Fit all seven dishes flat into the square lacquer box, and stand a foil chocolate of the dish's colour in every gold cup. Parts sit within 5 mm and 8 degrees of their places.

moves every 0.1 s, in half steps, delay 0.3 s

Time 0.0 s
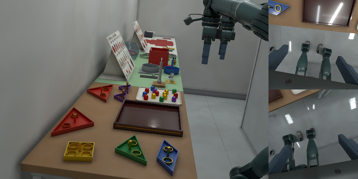C518 R609562585499600500523500597110e660520640 L570553512499600500524500597110e592510440

hold
R500494500 L500494500
R500480500e500482500 L500480500e500482500
R500464500e500464500 L500464500e500464500
R500454500e500456500 L500454500e500456500
R500452500e500456500 L500452500e502456500
R500456500e500458500 L500456500e500458500
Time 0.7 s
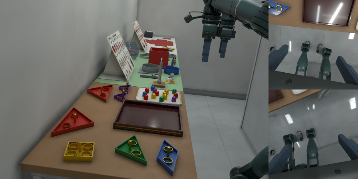C518 R609557585499600500523500597110e660516640 L570549512499600500524500597110e592505441

R500466500e500460500 L500466500e498460500
R500480500e500470502 L500480500e498470498
hold
hold
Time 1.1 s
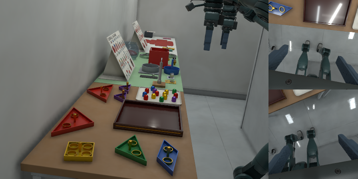C518 R609548585499600500523500597110e660506640 L570539512499600500524500597110e592496441

hold
hold
hold
B503500501
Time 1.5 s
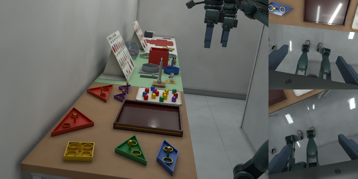C518 R609547585499600500523500597110e660505640 L570538512499600500524500597110e592494440

B510499502
B521498504
B533497507
B543496510
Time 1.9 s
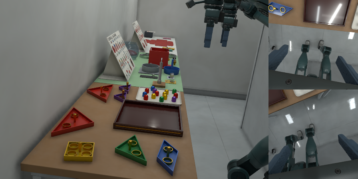C518 R607547585499600500523500597110e658505640 L569538512499600500523500597110e590494441

B550495512
B556495513
B561494513
B564494514
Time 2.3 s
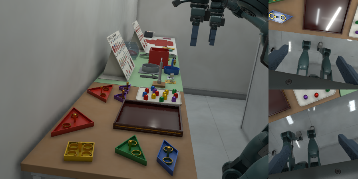C518 R588547589499600500520500598110e637505645 L552538515499600500521500598110e576494444

B565494514
B564495514
B560495514
B554495513
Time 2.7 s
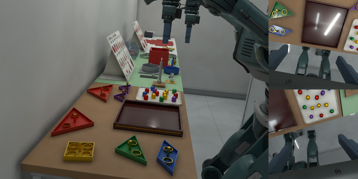C518 R558547594499600500516500599110e605505652 L525538518499600500516500599110e552494448

B547495511
B539496508
B530497506
B519499504
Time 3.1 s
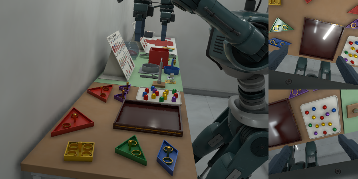C518 R531547596499600500512500599110e576505656 L501538519499600500512500599110e531494450

B508500502
hold
hold
hold
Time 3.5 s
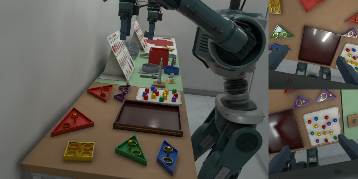C518 R521547597500600500511500599110e565505658 L492538520500600500511500599110e523494451

hold
hold
hold
R471526504500500500460 L475534493500494500460
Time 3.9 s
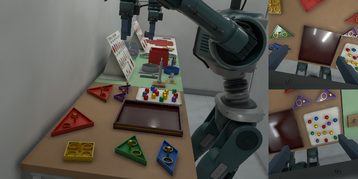C518 R522547597499600500511500599110e565505658 L493538520499600500511500599110e523494451

R441554509500500500460 L450570486500488500460
R426566512500500500460 L436588483500484500460
R424566512500500500460 L436586483500484500460
R426566512500500500460e463520482 L440584484500484500460
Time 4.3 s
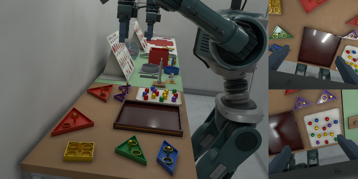C518 R516553598499600500511500599097e562507657 L487546518499600500507500600097e521498451

R426566512500500502460e462518478 L438586484500484502460
R424566512500500502460e462524478 L436588483500486502460
R424568512500500502467e458526473 L438586484500486500467
R428570512 L438586484500484500500
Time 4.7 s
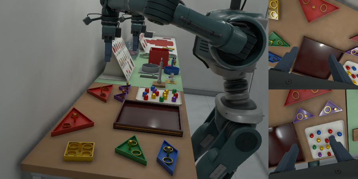C518 R499568601500600500511500599061e554512653 L473565514500600500494500600061e517508453

R433574511 L438586484500484502500
R441578509 L440588484500486502500e485546534
R452582507 L444590485502486502500
R466576506 L451594488502488502500
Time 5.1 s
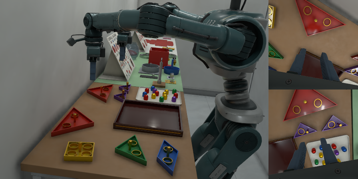C518 R483583603500600500511500599028e545519647 L459584511500600499483500598028e512519458

R481562502 L459594490500490500500
R494534501 L473584493500492500500
L486568497
L494538501
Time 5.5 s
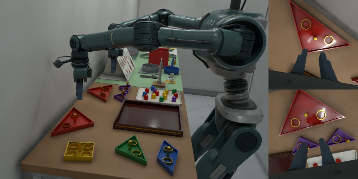C518 R476600604500600500511500599028e539527642 L449605508500600500474500596028e510532468

L498512502500500502500
hold
R500500500
L500502500
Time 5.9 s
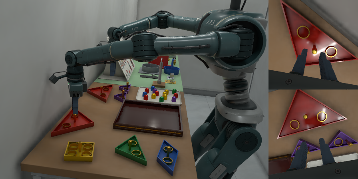C518 R476601604499600500511500599028e539527642 L447615507500600500472500596028e510538472

L500516502
L497532504500500500492
L497534504
L500526500
L500514500
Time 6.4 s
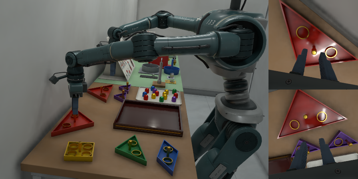C518 R476601604499600500511500599028e539527642 L447617508499600500472500596028e510541473

hold
hold
L500500500498500500480
hold
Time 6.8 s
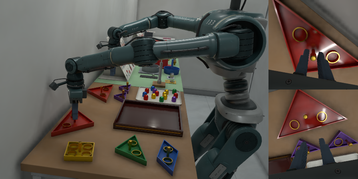C518 R476601604499600500511500599028e539527642 L446622508499600500472500596020e510543475

L500500500500500500500
hold
hold
hold
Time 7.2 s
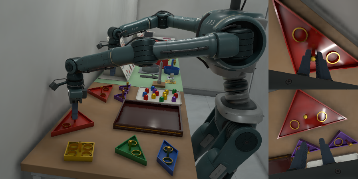C518 R476601604499600500511500599028e539527642 L446622508499600499472500596012e510543476

L504460501
L513426507
L543438521
L578476538
L593496545e503468462
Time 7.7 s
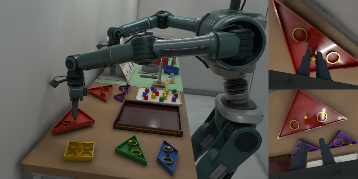C518 R476601604499600500511500599028e539527642 L447614508499600499472500596012e510538471

L595498547e503472476
L595498547e503480486
L593498547e501484496
L593500547e499484506
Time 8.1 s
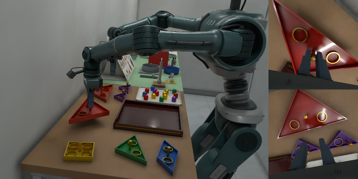C518 R476601604499600500511500599028e539528642 L466611517499600499472500596012e511530462

L595500547
L593500547
L590502542
L575506535
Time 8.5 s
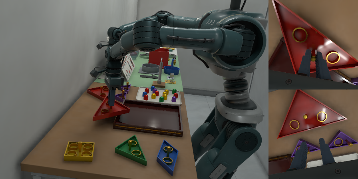C518 R476601604499600500511500599028e539527642 L487611528499600500472500596012e511527463

L554510527
L530510514
hold
hold
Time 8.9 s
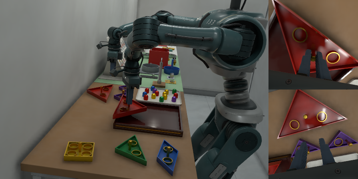C518 R476601604499600500511500599028e539527642 L503613536499600500472500596012e510527467

hold
L500502500
L502506500
L502516500
L500524502
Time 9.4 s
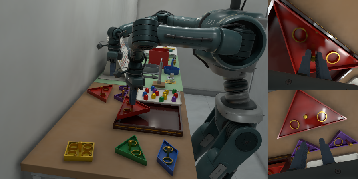C518 R476601604499600500511500599028e539527642 L504613536499600500472500596012e510527468

L500524502
L500518500
L500510500
hold
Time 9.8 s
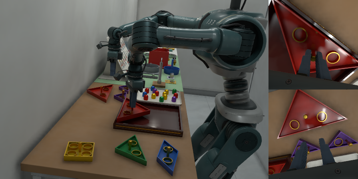C518 R476601604499600500511500599028e539527642 L505618536499600500472500596012e510530469

L500500500
hold
L500502500500500500510
L500502500500500500508
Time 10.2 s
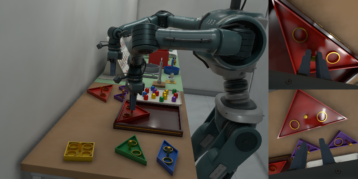C518 R476601604499600500511500599028e539527642 L505619536499600500472500596012e510531469

hold
hold
L500492500500500500508
L500456500
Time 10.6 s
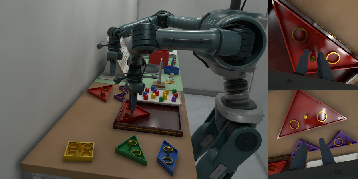C518 R476601604499600500511500599028e539527642 L505620536499600500472500596020e510531469

L504424493
L516438458500498500500e511450455
L532472421e519466424
L539492404500496500500
L540498400500496500500
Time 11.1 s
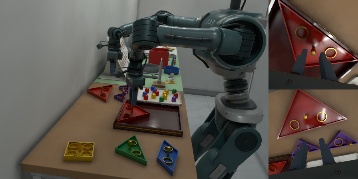C518 R476601604499600500511500599028e539528642 L505609535499600500472500596028e511523464

L540502400
L540500402498496498500
L540500402
L540500400500496500500
